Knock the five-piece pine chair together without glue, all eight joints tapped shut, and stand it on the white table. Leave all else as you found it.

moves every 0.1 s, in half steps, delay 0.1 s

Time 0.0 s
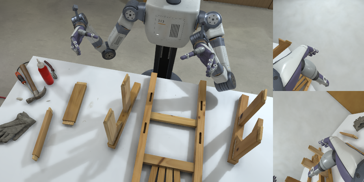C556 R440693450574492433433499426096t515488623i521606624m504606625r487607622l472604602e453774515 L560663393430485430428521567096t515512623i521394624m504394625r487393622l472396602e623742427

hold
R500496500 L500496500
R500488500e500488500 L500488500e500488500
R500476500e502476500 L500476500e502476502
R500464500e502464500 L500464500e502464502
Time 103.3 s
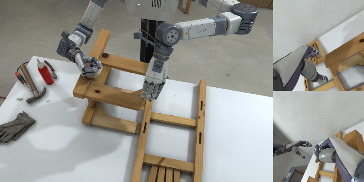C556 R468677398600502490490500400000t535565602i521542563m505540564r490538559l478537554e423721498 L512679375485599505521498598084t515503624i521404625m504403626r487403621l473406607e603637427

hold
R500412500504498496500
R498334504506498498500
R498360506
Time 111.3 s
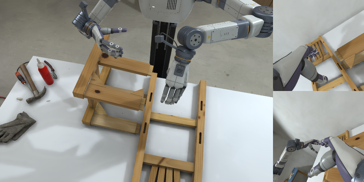C556 R487657418599502488488498401096t515488623i521605624m504606625r487607621l472604602e431717505 L531678371485599505521498598084t515503624i521404625m504403626r487403621l473406607e622637423

hold
hold
hold
hold
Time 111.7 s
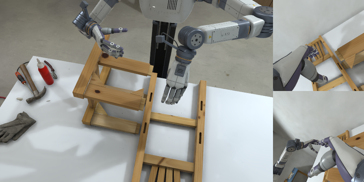C556 R487657418599502488488498401096t515488623i521605624m504606625r487607621l472604602e431717505 L532678371485599505521498598084t515503624i521404625m504403626r487403621l473406607e622637423

hold
hold
hold
hold
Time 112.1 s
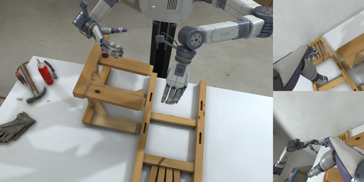C556 R487657418599502488488498401096t515488623i521605624m504606625r487607621l472604602e431717505 L532678371485599505521498598084t515503624i521404625m504403626r487403621l473406607e622637423

hold
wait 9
R470502495502500506500e480494493 L470500513490502500500t500510499i500490499m500490500r500493500l500493497
R438506492505500514500e464480497 L435500524480502499500
R412510489507502518500 L407506527478502499500r500493500l499493496
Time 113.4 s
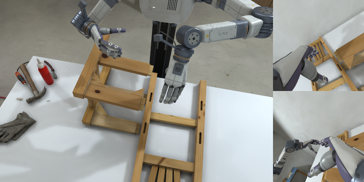C556 R484657417599505488489499401096t515488623i521605624m504606625r487607621l472604602e430716505 L528679372485599501522503597095t515508624i521397625m504398626r487400621l473403606e621637422

R400512486505502518500 L397510520480502499500r500495500l499494497
R398516486505500518500 L395514514488502500500
R403520484505500518500 L398510506e398498490
R405524484505502516500 L396504500504498498500e390496498
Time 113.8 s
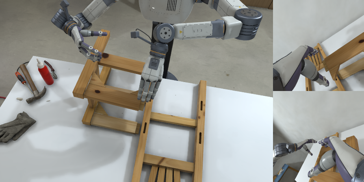C556 R463661414598519489488502401096t515488623i521605624m504606625r487607621l472604602e422709505 L507680376485598490523514596096t515512623i521395625m504394626r487393621l472396603e605638419

R404530486505502516500 L396502496510498496500e384496506
R404534488505500514500 L402502492514498495500
R406540489504500512500 L416504491516498495500
R414548489502502508500 L444516494512498496500
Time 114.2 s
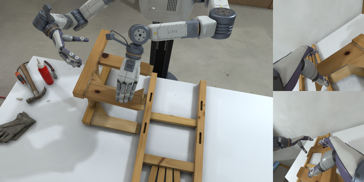C556 R443668412595530489487504401096t515488623i521605624m504606625r487607621l472604602e417703506 L486681375489599498522505597096t515512623i521395625m504394626r487393621l472396602e581637420

R420556489500502506500 L470528497
R428564491 L490520498502500500500
R436572496498504500500 L498508500500500500500
R450576498496504498500 L500500500
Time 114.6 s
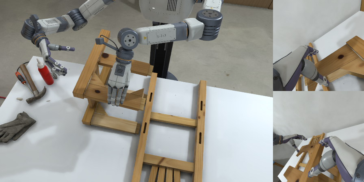C556 R426680410594532488486503401096t515488623i521605624m504606625r487607621l472604602e417702505 L480685374490599502522500598096t515512623i521395625m504394626r487393621l472396602e570641422

R462574501496504498500
R480556501498504502500
R492538502500504508500
R498518502
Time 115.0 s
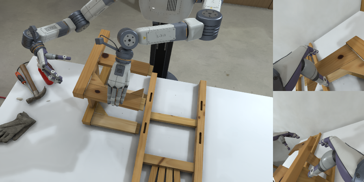C556 R419694410593532484483501401096t515488623i521605624m504606625r487607621l472604602e419706506 L480685375490600502522500598096t515512623i521395625m504394626r487393621l472396602e570641422

R500504500502502504500 L502500500
R500500500
R500500500
hold
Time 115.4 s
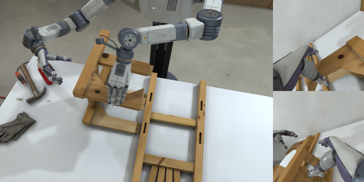C556 R419695410592535484482501402096t515488623i521605624m504606625r487607621l472604602e419706508 L480685375490600502522500598096t515512623i521395625m504394626r487393621l472396602e571641422

hold
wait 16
L500520500t500491502i500505501m500505500r500506500l500503502
L498538500
L498550500t500492501r500506500l500503502
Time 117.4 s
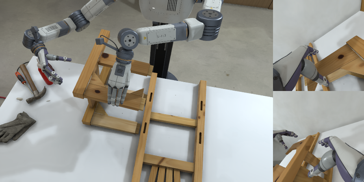C556 R419695410592535484482501402096t515488623i521605624m504606625r487607621l472604602e419706508 L480686375490600502522501598096t515511623i521397625m504394626r487394621l472396602e571641422

L496546500502500500500t499495500i500499499m500504500r500506500l500504502e498536496
L496540500i500497498r500506500e496538496
L496532500t500496499i500496498m500504499r500506500l500503502
L498518500t500496500i500491498m500504500r500506500
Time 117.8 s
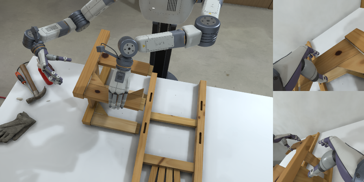C556 R419695410592535484482502402096t515488623i521605624m504606625r487607621l472604602e419706508 L479696375490599503522499598084t515502625i521405627m504401626r487403621l472401605e570648421

Lt500495500m500504500r500506500l500502501
Lt500494500m500505500r500506500l500505502
Lm500505500r500506500l500505502
Lt500495500m500505500r500506500l500505502
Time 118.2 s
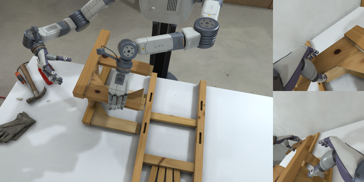C556 R419695410592535484482501402096t515488623i521605624m504606625r487607621l472604602e419706508 L479698375490599503522500598079t515496624i521399626m504405626r487410621l472405607e570650421

Lt500495500m500505500r500505500l500506501
Lt500495500m500505500r500501500
Lt500501500m500505500l500504500
Lt500501500m500505500l500504500
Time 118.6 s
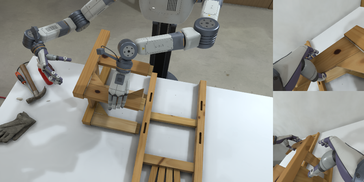C556 R419695410592535484482501402096t515488623i521605624m504606625r487607621l472604602e419706508 L479698375490599503522500598072t515492624i521398625m504412625r487414621l472414610e570650421

Lm500501500l500504500
Lt501479498i500508502m500504499r500496500l500493499
Lt503458491i500520503m500509498l500491499
Lt505445482i500528503m501515497l500493499
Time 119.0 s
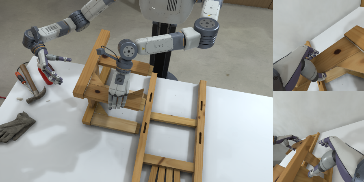C556 R419695410592535484482501402096t515488623i521605624m504606625r487607621l472604602e419706508 L479698375490599503522499598067t515490624i520403627m504413625r487412621l472412609e570650421

Lt505450483m501519497r500502500
Lt505449481i499523500m501521496r501508500l500503501
Li499522500
Lt505447480i499521500r500507500
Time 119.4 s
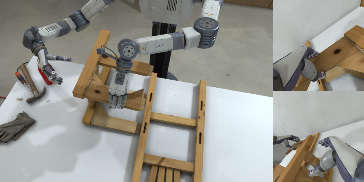C556 R419695410592535484482501402096t515488623i521605624m504606625r487607621l472604602e419706508 L479698375490599503522499598062t515488625i521409628m504414625r488413621l472409609e570650421

Li499520500m500519496r500502500l500503501
hold
hold
hold
hold
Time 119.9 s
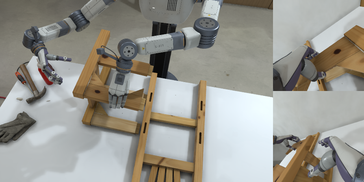C556 R419695410592535484482501402096t515488623i521605624m504606625r487607621l472604602e419706508 L479698375490599503522499598062t515489625i520410628m504414625r487413621l472413610e570650421

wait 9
L526494491500496508500i500519500r500503500l500499500
L553486484501494516500
L579480477501494522500
L589476477503494526500i499519500r500499500e619504484
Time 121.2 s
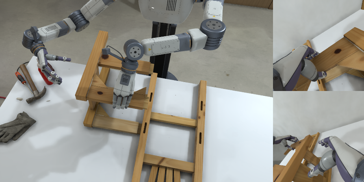C556 R418696410592535484482501402096t515488623i521605624m504606625r487607621l472604602e419706508 L484697374483598505520499598062t519489625i521410628m504415625r487414621l473413610e577650419

L599476476505494530500t499446479i499520500m500517497r500496500e626506491
L599480478505498530500e626518499
L597486480505498530500i499519500r500504500
L595492479505498530500t500447480i499519500m501517497r500508500
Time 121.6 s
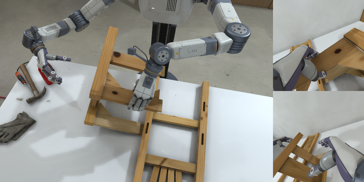C556 R419695410592535484482501402096t515488623i521605624m504606625r487607621l472604602e419706508 L501693370464593507518500598062t518489625i521410628m503415625r487411622l473413610e600653417

L593498479507500532500
L593504479507500532500t500447480i499519500r500497500
L593510479505498532500e599536536
R508502496 L593516477505498530500e591532539
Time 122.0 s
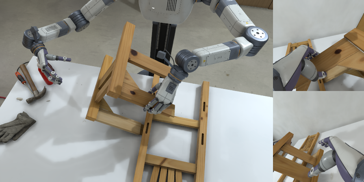C556 R419695410592535484482501402096t515488623i521605624m504606625r487607621l472604602e419706508 L517693367444582511518500598062t517489625i521410628m504415625r487414622l473413610e622661421

R529518483498498496500 L591522479507500530500i500518500r500506500e582536543
R551534470498498492500 L587526481507500530500e574536545
R570546459500498492500 L583532481505500532500e564536544
R578554453500498494500 L581536481505500532500t501447480i499518500r500499500
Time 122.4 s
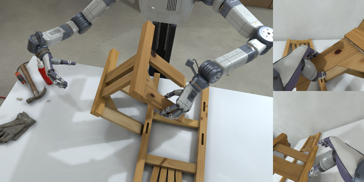C556 R426700406594531484483501401096t515488623i521605624m504606625r487607621l472604602e422709506 L533697364428568514518500598062t516489625i521410628m504415625r487414622l473413610e639668429

R578556453498498494500 L579540483507500530500
R578556451498500494500 L577544485507498530500i499518500r500502500
R576556451498500494500 L573550485505498530500i500518500r501507500
R578554453498500492500 L567554486505500530500
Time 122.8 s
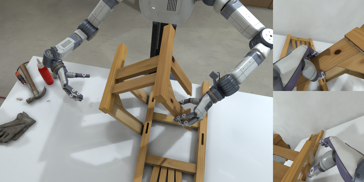C556 R443711396595527485484501401096t515488623i521605624m504606625r487607621l472604602e431717501 L549705361415550516518499598062t514489625i521410628m504414626r487413622l473413610e649678438

R578556453498500490500 L562558488505500530500
R576558453498500490500 L558562488505500530500i500518500m501519496r500503500
R576558453498500488500 L550562490505500530500
R574556453497502486500 L542558494503500528500t504447480i500518500r500505499
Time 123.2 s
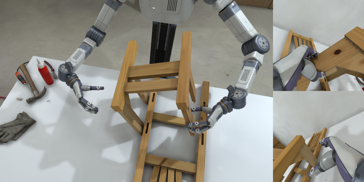C556 R459723386597520485485501401096t515488623i521605624m504606625r487607621l472604602e442723495 L562716358406530518518499598062t514489625i521410628m504414626r488413622l473413610e649695446

R576558455497504484500 L530548497501498522500
R576556459497502484500 L518536501501498516500e472544513
R573548465497502482500 L506518502i500518500r500504500
R567538470495502482500 L496504504500500504500
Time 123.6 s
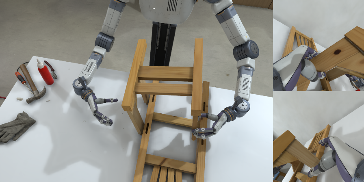C556 R475734376598508484484500401096t515488623i521605624m504606625r487607621l472604602e455726487 L569725357403515518518499598062t514489625i521410628m504414626r487413621l473413610e643706450

R557522480
R546508490498502496500
R526500497
hold
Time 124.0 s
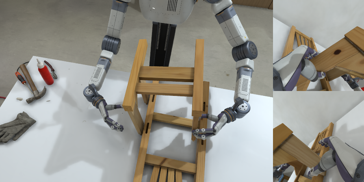C556 R487738372598500482482500402096t515488623i521605624m504606625r487607621l472604602e465727482 L569725357403514518519499598062t514489625i521410628m504414626r487413622l473413610e642707450

hold
R498500502 Lt506447480i500518500r500506500
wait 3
R498498504 Li500518500r500504500
hold
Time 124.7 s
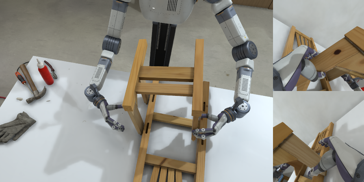C556 R487738372598500482482500402096t515488623i521605624m504606625r487607621l472604602e466727482 L569725357403514518519499598062t514489625i521410628m504414626r487413622l473413610e642708450

hold
R498498502 Lt507447480i500518500r500505500
hold
hold
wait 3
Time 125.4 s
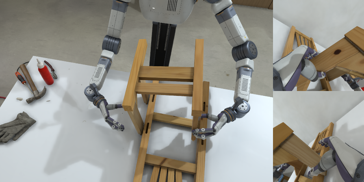C556 R487738372598500482482500402096t515488623i521605624m504606625r487607621l472604602e466728483 L569725357403515518519500598062t514489625i521410628m504414626r487413622l473413610e642708450

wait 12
Lt508447479i499517500m500518496l499500500
hold
hold
hold
R520504497t500509501i500492501m500495500r500495500l500497502
R542508494500500498500
R556508492t499508501i500493501m500495500r500495500l500497502
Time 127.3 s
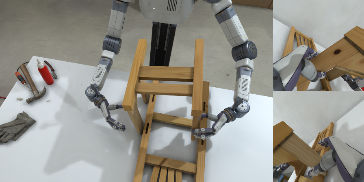C556 R490738372598500482482500402095t516492624i521601625m504604625r487604622l472603603e466728483 L569725357403515518519500598062t514489624i520410628m504414626r487413622l472413610e641708451

R554506492t499506500i500495500m500495500r500495500l500497502
R548502494t500506500i500495500m500495500r500495500l500496502
R536500495t500506500m500495500r500495500 L494496502500498500500
R520500497t500506500i500496500m500495500r500495500l500498501
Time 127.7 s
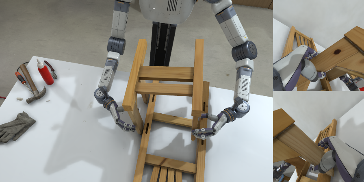C556 R501739370598500482482500402079t515501624i521593625m504597625r487598621l472598605e473729482 L569725357403515518519500598062t514489624i520410628m504414626r487413622l472413610e641708451

Rt500506500i500495500m500495500r500495500l500498501
Rt500506500m500495500r500495500l500498501
R498498502500500498500t500505500i500495500m500495500r500495500l500497501
R498498502t500501500i500495500m500495500r500495500l501496502
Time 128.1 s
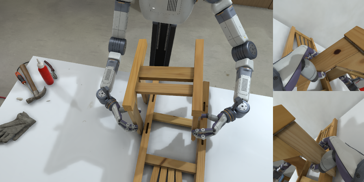C556 R503740370598500482482500402068t515507624i521588625m504591625r488592621l472596607e474729481 L569726357403515518518500598062t515489624i520410628m504414626r487413622l472413610e641708451

Rt500499500i500495500m500495500r500495500
Ri500501500m500495500r500495500l500490502
Ri500501500m500495500r500495500
Rm500495500r500495500
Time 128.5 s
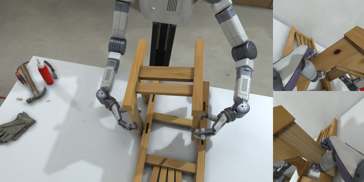C556 R502740370598499482482500402065t515506624i521586625m504586625r488586621l472588609e474729481 L569726357403515518518500598062t515489624i520410628m504414626r487413622l472413610e641708451

Rt501520499i500489500m500495499r500497500l500497500
Rt503540492i500479498m500490498r500495500
Rt505554483i500471495m500485497r500492499
hold
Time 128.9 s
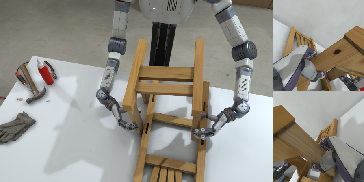C556 R502740370598499482482500402060t515509624i521584626m504585625r487585622l472583609e474729481 L569726357403515518518500598062t515489624i520410628m504414626r487413622l472413610e641708451

Rt505553481i499469493m500482496l500498500
Rr501491499
Rl500498500
Rm501482496
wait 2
R500484500506502504500 L498488500506500502500
R500466500510502506500e473504517 L502480498510500504500
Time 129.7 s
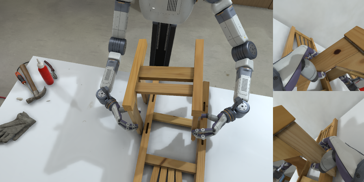C556 R502739370598499483483500402059t515510624i521584625m504585625r488585621l472580609e474729481 L569726357403515518518500598062t515489624i520410628m504414626r487413622l472413610e641708451

R502448498514504509500e453500516 L506474494514502507500
R506438498516504511500t510554481i500472494e440492512 L512472492518502507500t513446480i500515500m500519497r500507500l500501500
R512434498518504513500e432482503 L518468491520502507500t517446480i500514500l499503501
R516432497520502511500t519555481i499474495r499489500e436474492 L524470491524504507500t521445480i499512500r500508500l498505502
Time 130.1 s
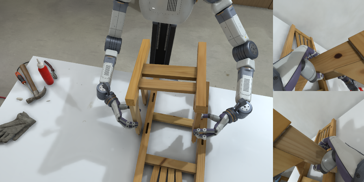C556 R503732369598507480480507402059t504509623i521581625m505585625r488588621l472580609e466729485 L570722356403509520520494598061t505489623i521413629m504414626r488410622l473409609e642706449

R516434499520500511500t524555482r498488500e447468482 L526470489524504507500t525444480i499510500r499508500l496506502
R516436497522500509500t529555482i498476496e459466474 L528470489524504507500t529444479m498520496l496504501e497488486
R522446495520500507500t531555481m498481496r497487500e477470471 L534470489522504505500
R530458489516500503500e495476468 L538476487518504503500i498510500r497510500l496506502
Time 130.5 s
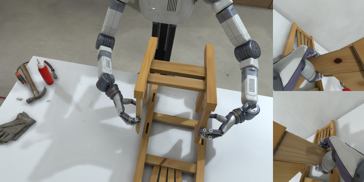C556 R506720368596519479476514404058t499510622i522580625m506586625r489591621l472580609e456724483 L576716353403502523522485596061t501489623i521414629m505413626r489407622l473410609e642703447

R536480487 L541488485i498510500l497502501
R534498487t526556479i497474494r498489500 L536500487
R522508491 L526508491
R512508496 L514508497t522445479i499513500m499521496
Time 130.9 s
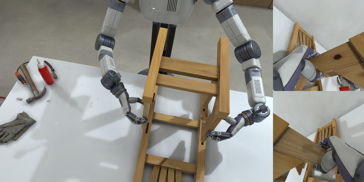C556 R514715365596522480476517404059t507509624i522582626m505585625r488589621l472580609e457721478 L584714350403499525524481595062t508489624i520412628m504412626r487408622l471412610e641701443

R502506500 L506504500
hold
hold
hold
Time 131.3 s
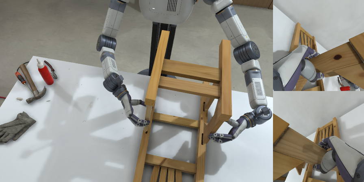C556 R515717364596521480476517404060t507509624i521582625m504585625r487589622l472580609e459722477 L586716349403500525524481595062t508489624i520412628m504412626r487408622l471412610e639700442

hold
R498508502 L502506504506498498500
R498520502508500498500 L502516504506498496500
R498526502t523556479m498481496r498490500 L504522506506498496500
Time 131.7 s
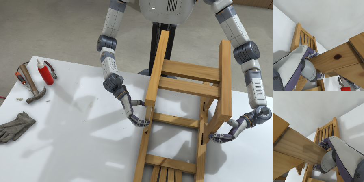C556 R516719364596521480477517404060t508509624i521582625m504586625r487589622l472580609e459722477 L586718350403500524523481595062t508489624i520412628m503412626r486408622l471412610e639701442

R496522502506500498500 L504518504504498498500
R498514506502500498500 L504512506500498500500i498513500m499521496r499509500l499501500
R498504508496502500500 L502502508496498502500
R498498508492502502500 L504498510492498502500
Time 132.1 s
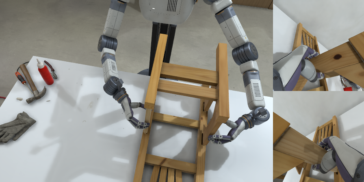C556 R516724365596521481478515404060t508509624i520582625m503585625r486589622l472580609e460723478 L586722350403502523522484596062t508489624i519412628m503412626r486409622l471412610e638702443

R500498508494502502500m500482497 L502498510492500502500
R502500506500502498500e496500504 L500500508498500502500
R502500502e492496502 L498500504504500502500
R502500500508504494500e494496498 L496498502508500504500
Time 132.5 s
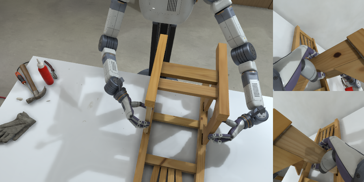C556 R516724366596521480478508403060t512509624i520583625m502585625r485588622l472580609e461724480 L586723351403502523523491597062t512489624i519410628m503412626r485410622l470414610e637704444

R502498500 L494496502510498504500t518446478i499514500l501499500
R504498500506504494500 L496496504
R504496502506502494500 L496496506506500502500e496510504
R504496506 L498496508508500502500e498510506
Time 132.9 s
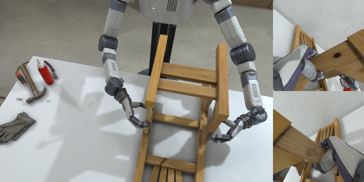C556 R516724365596518479478509403060t512509624i520583625m502585625r485588622l472580609e461724480 L586723351403500523523490597063t512489624i519410628m503412626r485409622l470413610e637705444

R504498510510502496500 L498496510e508506510
R504498512 L497496514510500498500e518500513
R503498514510502498500 L499496516e518500513
R503498514512502498500 L501496516510500498500e518502513
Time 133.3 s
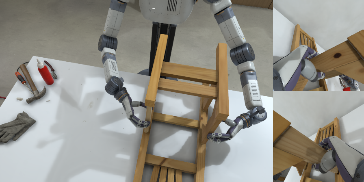C556 R516724367596518480478510403060t512509624i520583625m503586625r485588622l472580609e460725481 L586723353403499523523489597063t512489624i519410628m503412626r486409622l471413610e637706445

R503498514 L502496512510500498500e516500511
R502502508512502496500 L500500508512500498500e510498504
R500506504514502497500 L498504506512500498500e504496500
R500506502 L498504504514500499500
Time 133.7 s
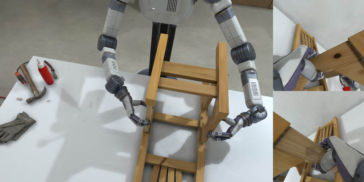C556 R517725368596519480477513403060t511509624i520583625m503586626r486589622l472580609e459725482 L586723354403500523523487596063t512489624i519410628m503412626r486409622l471412610e639707447

R500504500512502496500 L498504502
R500502500512502496500 L500502502512500496500
R498500502512502498500 L500500502
R498498502 L502500502
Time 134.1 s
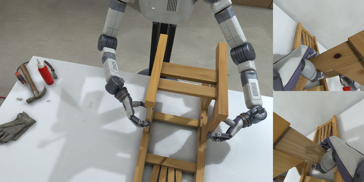C556 R517726368596519480477515404060t511509624i520583625m503586626r486589622l472580609e460725482 L586724353403500523523485596063t512489624i519410628m503412626r486408622l471412610e638706446

R496498500512502500500 L502502500512498496500
R496502498512502498500 L500504498
R498502496510502496500r500491499 L498502498512500498500
R498500498510502496500
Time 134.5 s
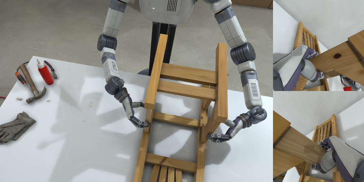C556 R516727367596520481477517404060t511509624i520583625m503586626r486589622l472580609e459724481 L586726353403501523522482596063t512489624i519410628m503412626r486408622l471412610e638706446

hold
Li499514500m499521495l500502500
hold
hold
